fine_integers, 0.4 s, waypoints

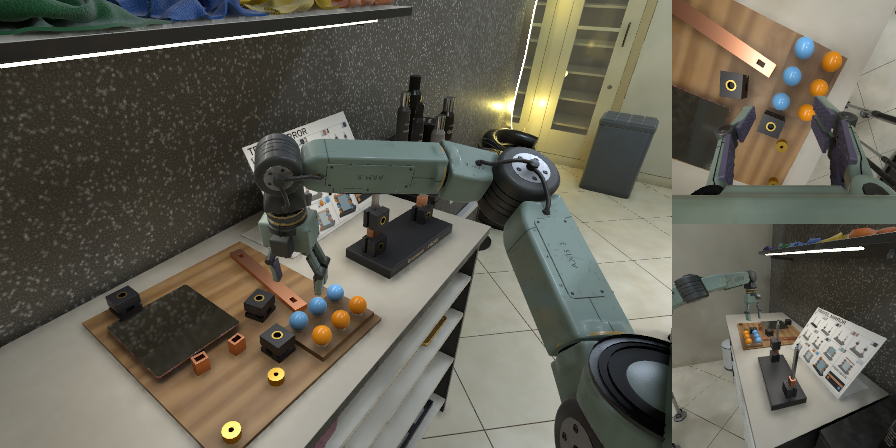R 740 -65 152, 7 -21 -97, -94 -34 1, 72. Base. Camera 320 401 625, 51 -70 -50, -81 -59 1
73960,-6487,15230,24539,-17142,2671,7234,0,0,0

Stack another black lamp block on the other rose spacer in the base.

74754,1216,11810,20314,-19730,3823,7234,22,11,0
